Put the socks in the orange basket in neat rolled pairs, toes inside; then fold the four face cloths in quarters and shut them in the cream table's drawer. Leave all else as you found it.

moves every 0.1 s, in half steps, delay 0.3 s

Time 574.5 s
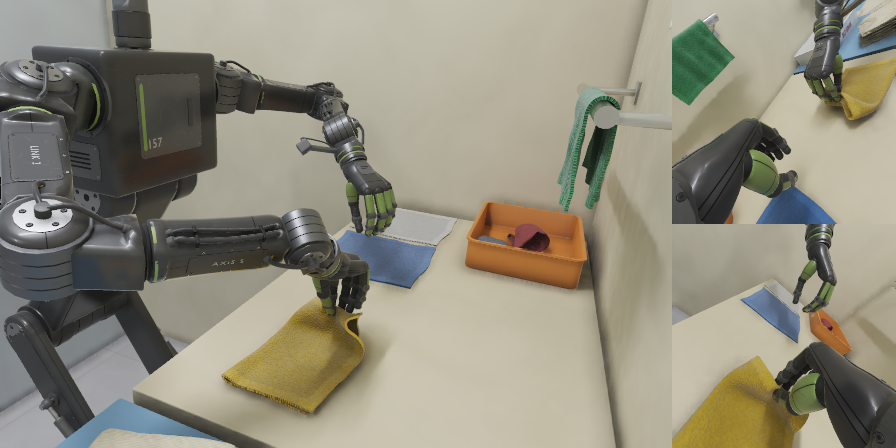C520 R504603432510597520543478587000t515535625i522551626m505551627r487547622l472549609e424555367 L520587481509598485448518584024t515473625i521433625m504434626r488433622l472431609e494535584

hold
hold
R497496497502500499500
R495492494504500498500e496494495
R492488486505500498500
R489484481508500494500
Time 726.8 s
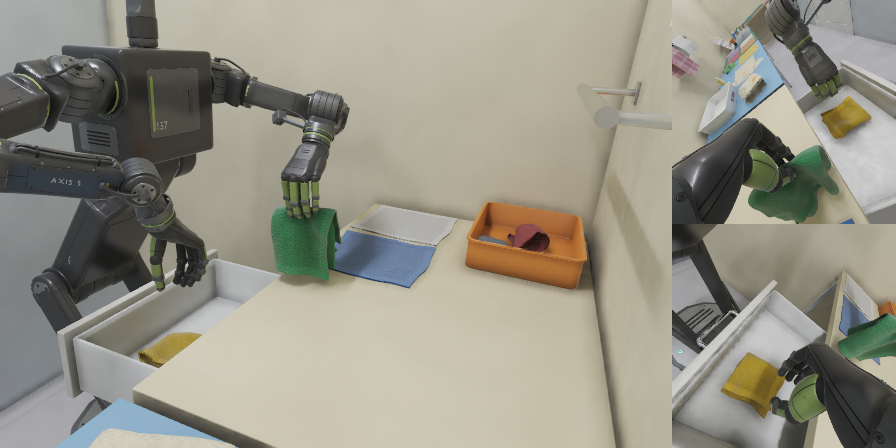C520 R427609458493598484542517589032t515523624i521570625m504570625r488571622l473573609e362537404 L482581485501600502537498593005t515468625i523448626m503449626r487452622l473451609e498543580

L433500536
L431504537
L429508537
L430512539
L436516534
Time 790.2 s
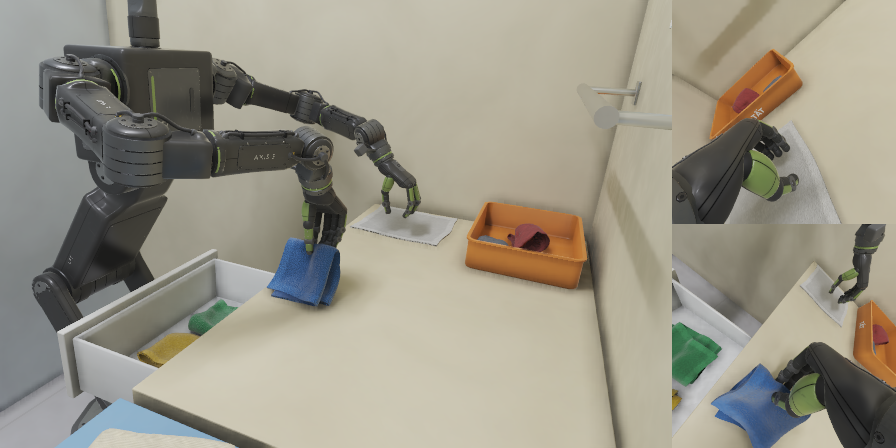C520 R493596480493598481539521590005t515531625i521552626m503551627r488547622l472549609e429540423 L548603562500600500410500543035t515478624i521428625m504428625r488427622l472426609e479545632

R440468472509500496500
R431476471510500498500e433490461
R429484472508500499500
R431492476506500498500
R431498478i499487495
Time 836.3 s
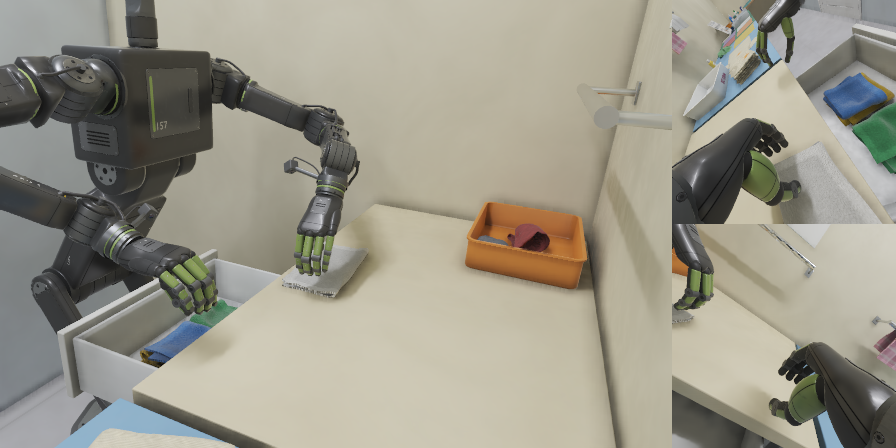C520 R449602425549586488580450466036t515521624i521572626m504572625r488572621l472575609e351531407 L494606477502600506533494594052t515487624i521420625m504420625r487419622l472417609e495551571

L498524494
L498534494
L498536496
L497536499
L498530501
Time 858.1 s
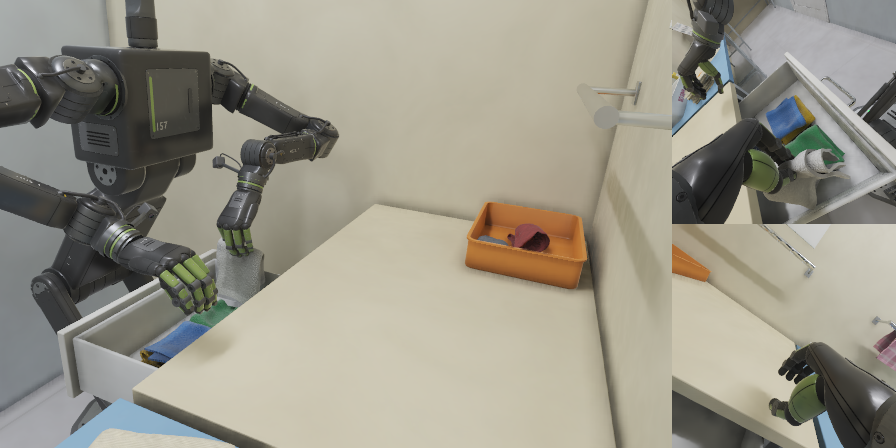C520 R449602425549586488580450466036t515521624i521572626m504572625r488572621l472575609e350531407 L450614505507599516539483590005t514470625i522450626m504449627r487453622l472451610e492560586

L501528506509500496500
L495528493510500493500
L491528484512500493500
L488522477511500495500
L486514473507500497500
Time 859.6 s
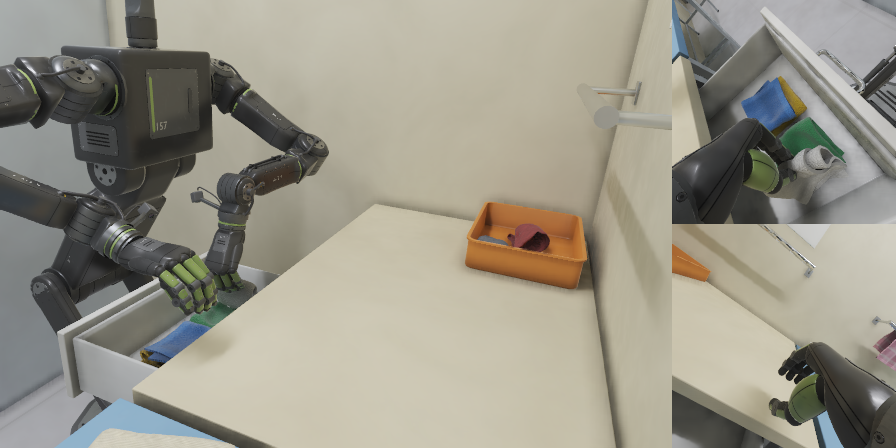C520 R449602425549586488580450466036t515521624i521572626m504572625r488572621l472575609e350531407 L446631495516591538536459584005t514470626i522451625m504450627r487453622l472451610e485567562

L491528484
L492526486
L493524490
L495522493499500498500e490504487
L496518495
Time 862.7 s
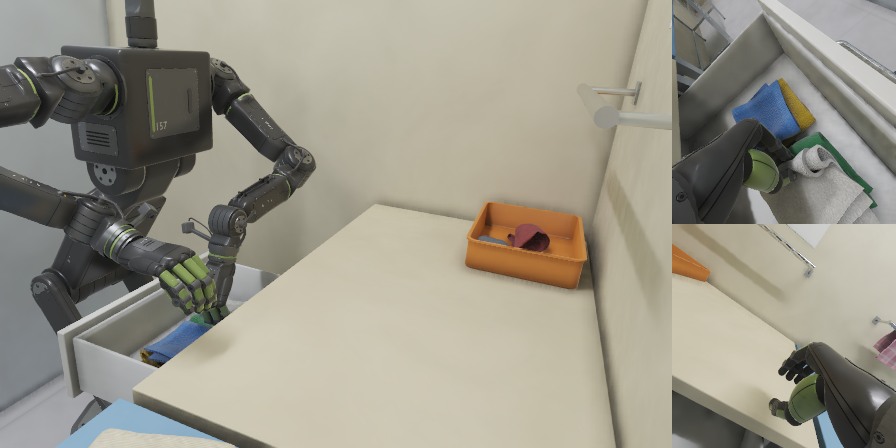C520 R449602425549586488579450466036t515521624i521572626m504572625r488572621l472575609e351531407 L442646485514594532537465586005t514470626i522451625m503449627r487452622l472450609e478574556

L497494499t501505500m500494499l501493500
Lt500502500i500497499r500499499
L498496501i500501500
L498496501
Lt500499500
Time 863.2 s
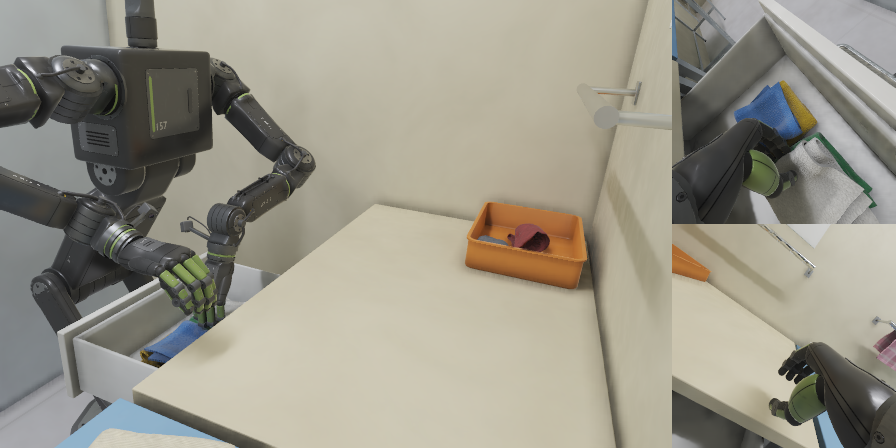C520 R449602425549586488579450466036t515521624i521572626m504572625r488572621l472575609e351531407 L441645484514594532537465586027t515474625i521431625m504432625r488433622l472432610e478574555

L500490500
L497480499
L497464499498500501500
L499450503496500502500
L503440507493500503500
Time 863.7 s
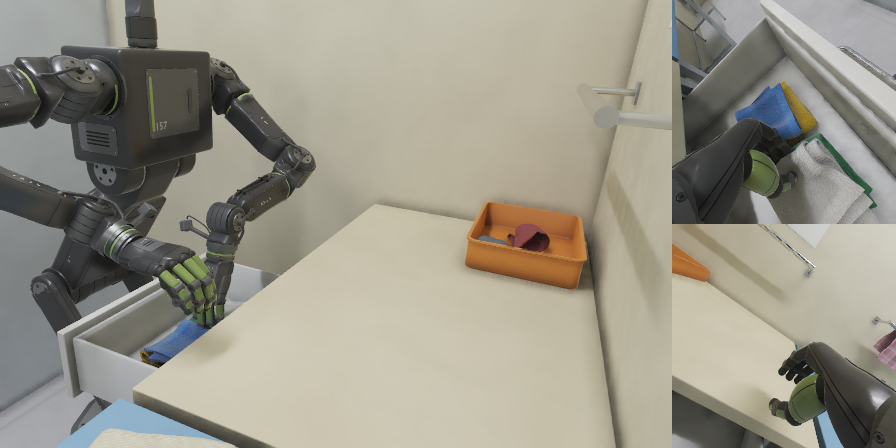C520 R449602425549586488580450466036t515521624i521572626m504572625r488572621l472575609e351531407 L441643484514594532537465586026t515474625i521433625m504432625r487433621l472431610e478573555

L506438513491500504500
L508440518491498504500
L509444520493496503500
L513448525493494503500e524476531
L519450529493492503500
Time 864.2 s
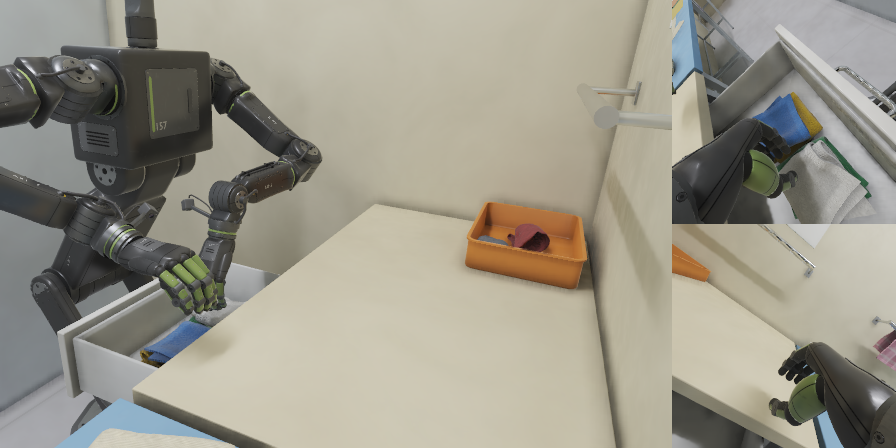C520 R449602425549586488579450466036t515521624i521572626m504572625r488572621l472575609e351531407 L442629485511596526538471588026t515473625i521433625m504432625r487433621l472431610e483569560

L526452535494492502500
L528456540494494502500
L532460543494494502500
L534466542494494502500
L526476535496496502500
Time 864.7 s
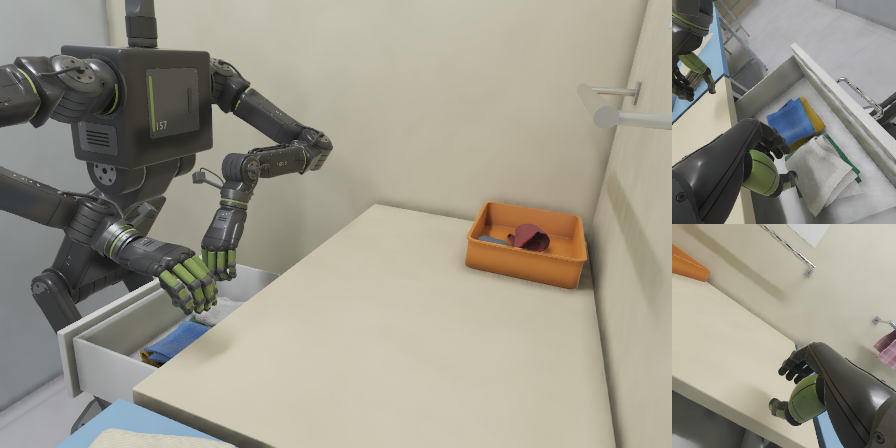C520 R449602425549586488579450466036t515521624i521572626m504572625r488572621l472575609e351531407 L446617491508598521533478592026t515473625i521433625m504432625r487433621l472431610e489564568

L517484523498498501500
L507492512
hold
hold
hold
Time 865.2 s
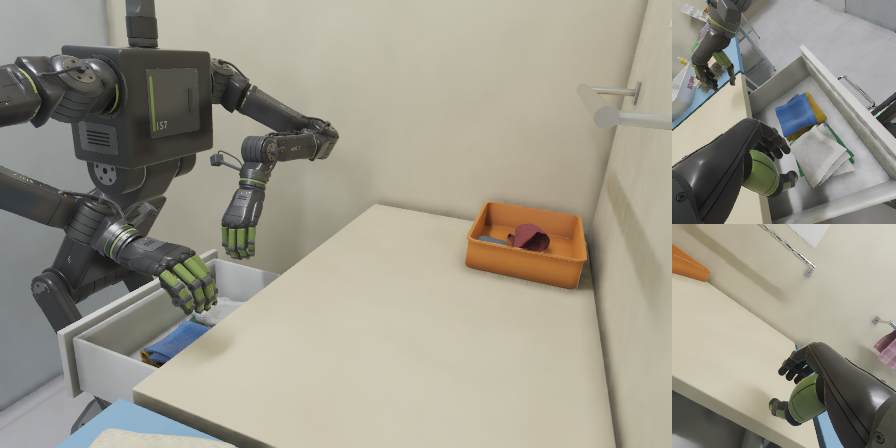C520 R449602426549586488580450466036t515521624i521572626m504572625r488572621l472575609e351531407 L453610500505598517530483594026t515473625i521433625m504432625r487433621l472431610e492560582

L492506501499500498500
L483516501500502496500
L472530501504504494500
L464542498505504491500
L462550497505504491500
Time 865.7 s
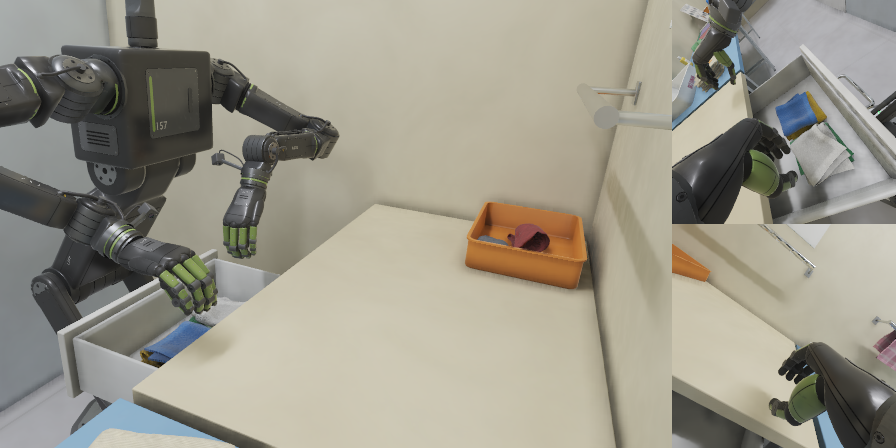C520 R449602425549586488580450466036t515521624i521572626m504572625r488572621l472575609e350531407 L453610500506598517530482594026t515473625i521433625m504432625r487433621l472431610e492561581

L464552498505506491500
L467552499504506489500
L471554498504506489500
L475554498504506489500
L480556498505506491500
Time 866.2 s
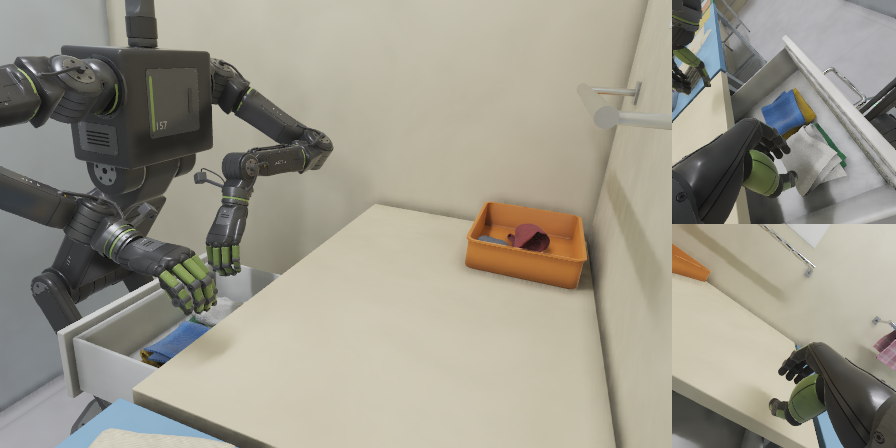C520 R449602425549586488580450466036t515521624i521572626m504572625r488572621l472575609e351531407 L444623499515597521533475591026t515473625i521433625m504432625r487433621l472431610e487569573

L484556498504504494500
L488554498e483518490
L493540499
L497526499
L498512501
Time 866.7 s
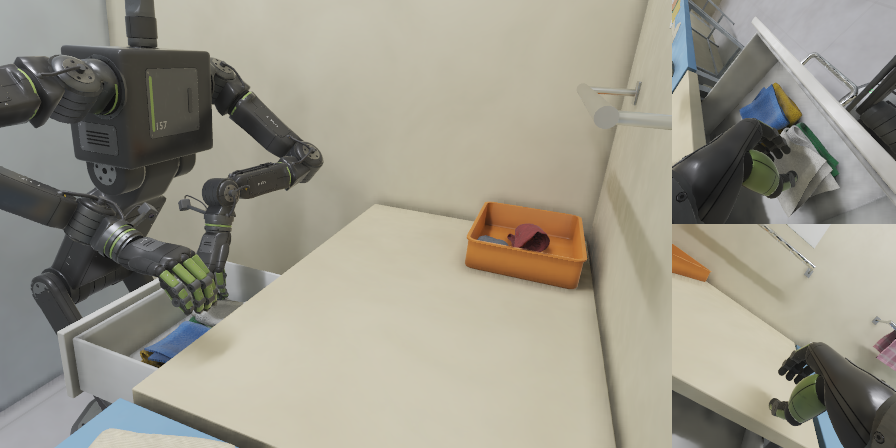C520 R449602425549586488579450466036t515521624i521572626m504572625r488572621l472575609e351531407 L439637498523594525534469588026t515473625i521433625m504432625r487433621l472431610e482574568

hold
hold
hold
L501498506
L505500511
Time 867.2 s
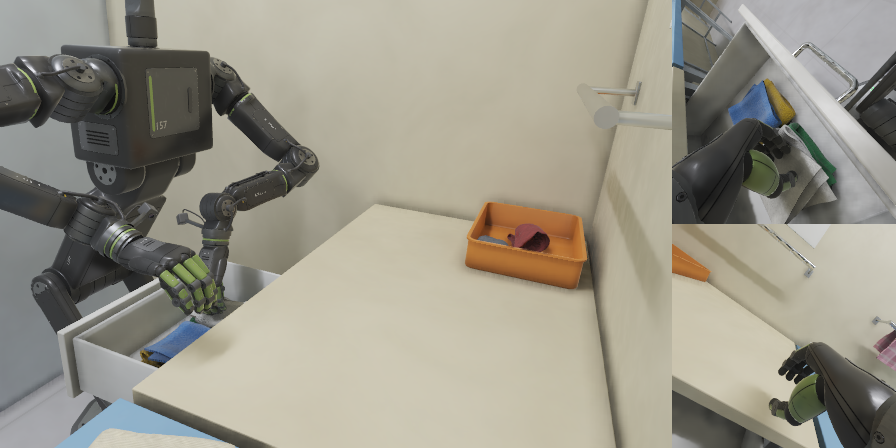C520 R449602425549586488579450466036t515521624i521572626m504572625r488572621l472575609e351531407 L438644498523594524535469588026t515473625i521433625m504432625r487433621l472431610e480576568

L506502515
L507502517
L507502517
L506502515
L506502515
L506502515
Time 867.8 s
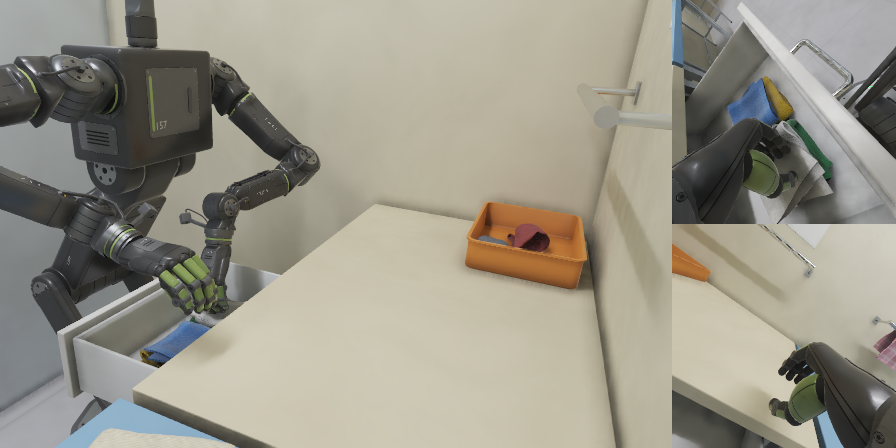C520 R449602425549586488580450466036t515521624i521572626m504572625r488572621l472575609e351531407 L439644501523594524535469588026t515473625i521433625m504432625r487433621l472431610e481576571

L506500515
L506500513
L504500509
hold
hold
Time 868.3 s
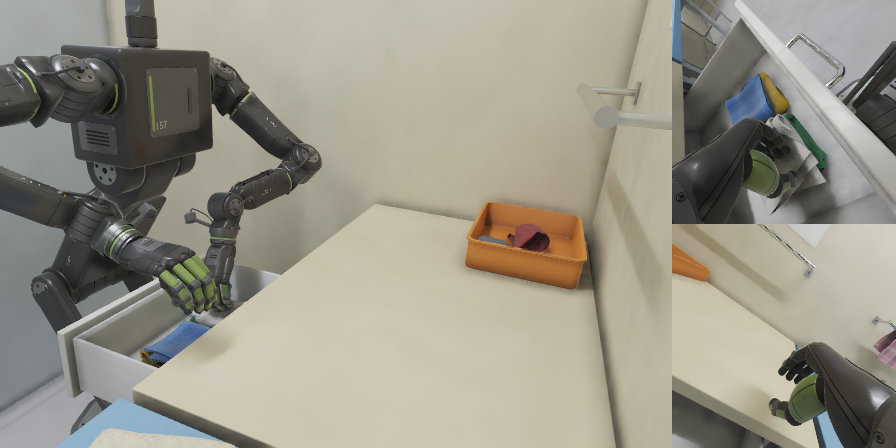C520 R449602425549586488579450466036t515521624i521572626m504572625r488572621l472575609e351531407 L441645504523594524535469588026t515473625i521433625m504432625r487433621l472431610e481576575

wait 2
L501500502
L501504502
L499510503
hold
L501502502
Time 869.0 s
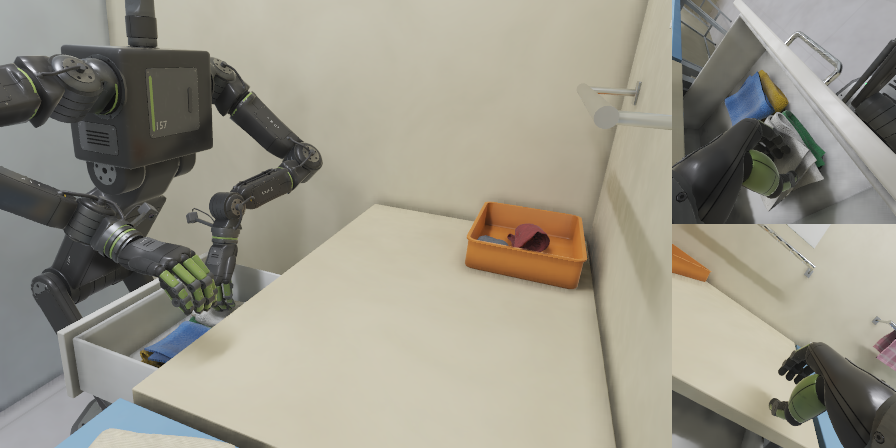C520 R449602425549586488579450466036t515521624i521572626m504572625r488572621l472575609e351531407 L442645505523594524535469588026t515473625i521433625m504432625r487433621l472431610e481576575

L502500506
L504500509m500501501
L506500513
L506500515i501500501
L506500513
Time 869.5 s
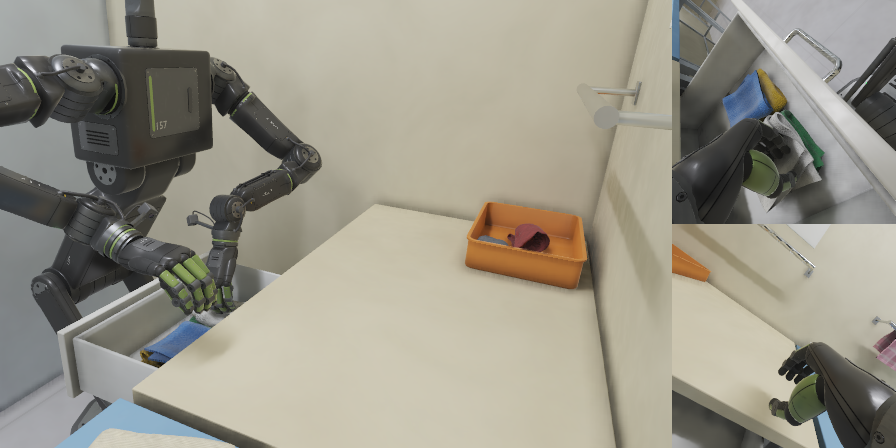C520 R449602425549586488579450466036t515521624i521572626m504572625r488572621l472575609e351531407 L442647505523594524535469588026t515473625i521433625m504432625r487433621l472431610e481576576

L505500511
L506500513
L506500513
Li500500499m500500499
hold
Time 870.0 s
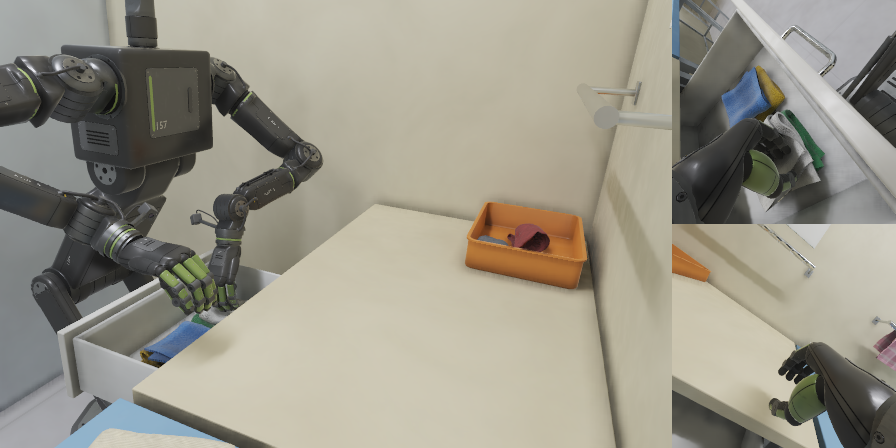C520 R449602425549586488579450466036t515521624i521572626m504572625r488572621l472575609e351531407 L443647508523594524535469588025t515473625i522433626m504433626r487433621l472431610e482575579

hold
Lm501499500
Li499499500
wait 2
L501500502496500502500i500499501
L501500502493500505500m499499501
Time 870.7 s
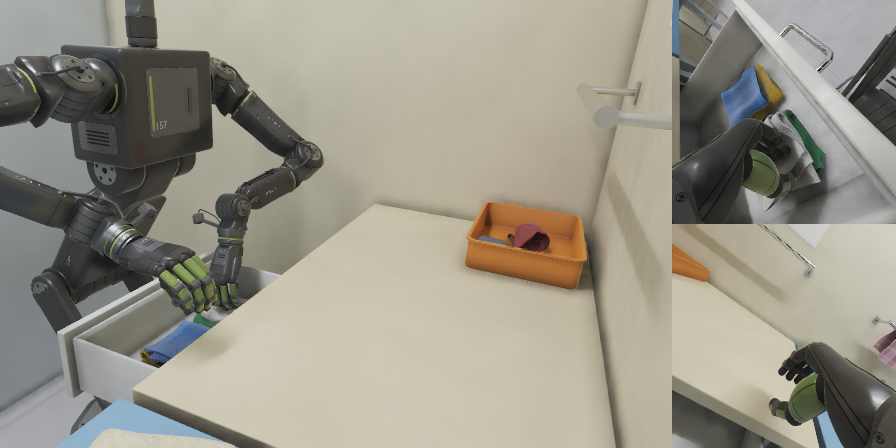C520 R449602425549586488579450466036t515521624i521572626m504572625r488572621l472575609e351531407 L444647509523594524535469588025t515473625i521433625m505433625r487433621l472431610e482575580

L502500504489500509500
L502500504485498511500
L500502504483498512500
L499502503481500512500
L499502503481500512500
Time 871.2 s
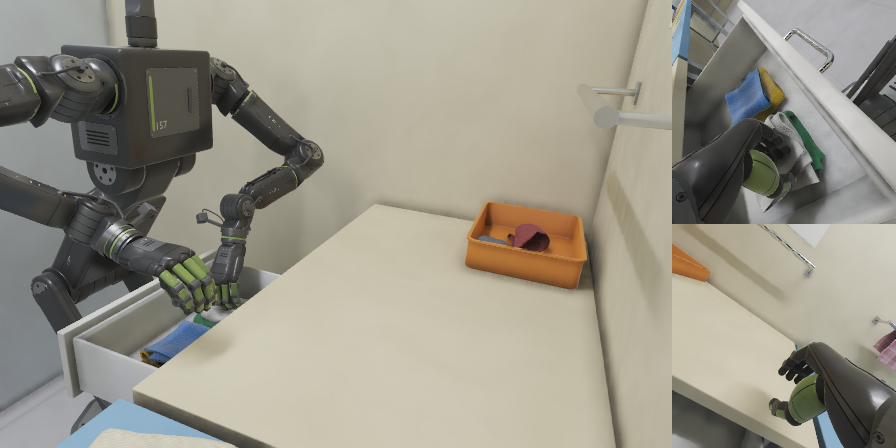C520 R449602425549586488579450466036t515521624i521572626m504572625r488572621l472575609e351531407 L444647509517597517536478591026t515473625i521433626m504433625r487433621l472431610e482575585

L501502502483500512500
L501502502483500512500
L502502504483498512500i501499500e500496526
L502502504486498508500
L501502502492500506500
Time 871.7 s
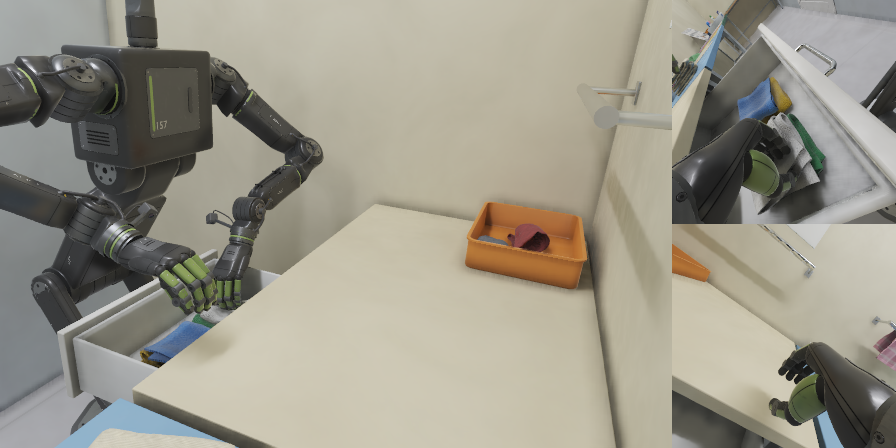C520 R449602425549586488579450466036t515521624i521572626m504572625r488572621l472575609e351531407 L444648509508600503537495593026t515473625i521433626m504433625r487433621l472431610e482575593

hold
L499500503498500501500
hold
hold
L497500497498500501500t500494500i500505500m500505500r500504500l500506500
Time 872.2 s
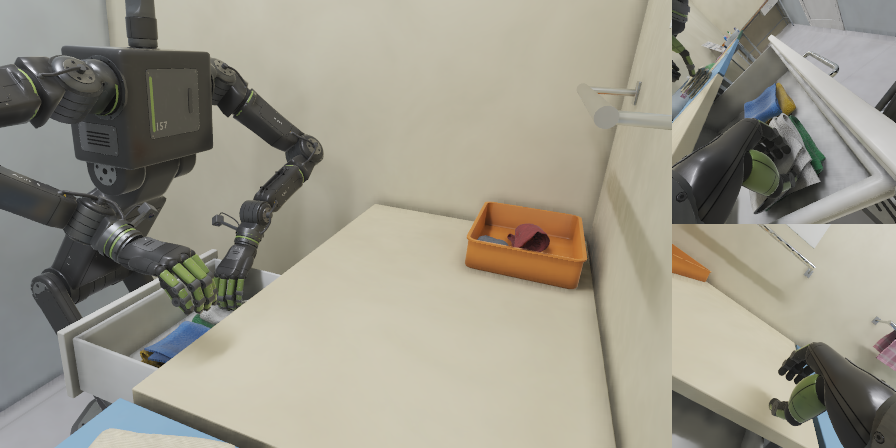C520 R449602425549586488579450466036t515521624i521572626m504572625r488572621l472575609e350531407 L444648508502600494536505593026t515473625i521433625m504433625r487432621l472431610e482574598

L495500493496500502500
L496500491496500502500i500505500m500505500r500504500l500506500
L498498494t500495500i500505500m500505500r500504500l500506500
L498498496498500501500t500494500i500505500m500505500r500504500l500506500
L499500498t500494500i500506500m500506500r500504500l500506500
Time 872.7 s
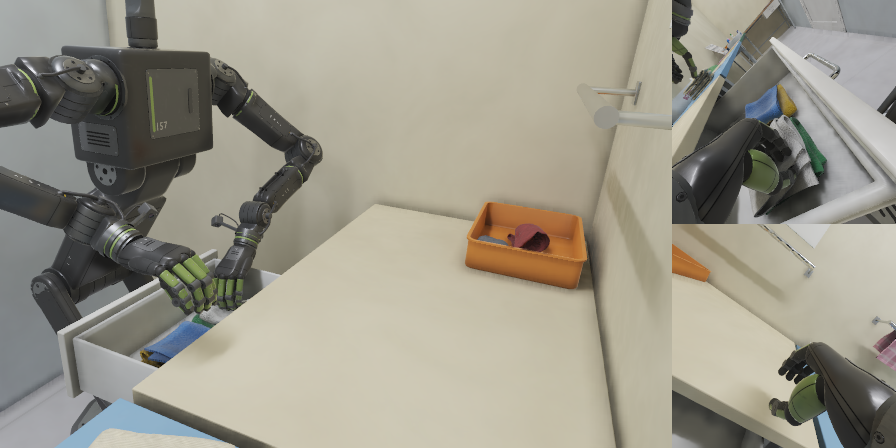C520 R449602425549586488579450466036t515521624i521572626m504572625r488572621l472575609e350531407 L443649507501600492536507593017t515469625i521437625m504437625r487436621l472436610e481575598

L498500501498500501500t500493499i500506499m500506499r500504500l501506500
Lt500491499i500507499m500506499r500504500l501506500
L501500502t500496499i500507500m500506500r500505500l500506499
Lm500506500r500505500
Li499508498m500507499r500505500
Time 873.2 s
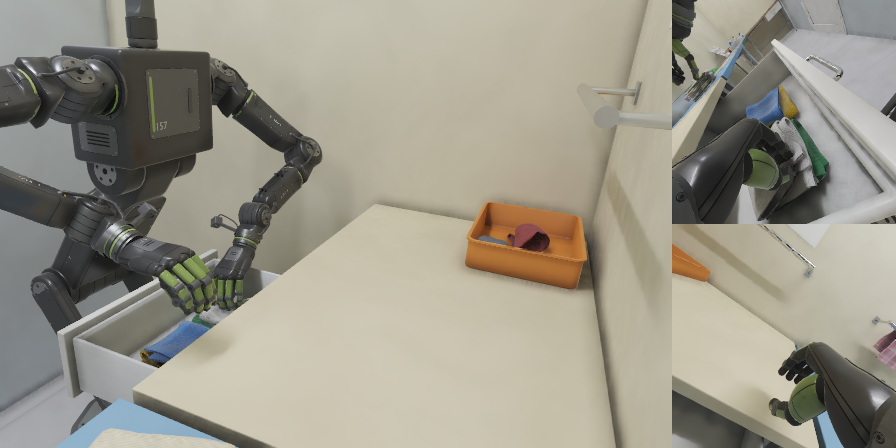C520 R449602425549586488579450466036t515521624i521572626m504572625r488572621l472575609e350531407 L443648506500600491536509593006t515465626i522444626m504444626r487443621l473447610e481575597

Lt499491498i499505499m501503499r500507500l500501500
Lt500484495i499507497m501503497
Lt501477493i499511496m501505497
Lt501475492i499511496m500506497
hold
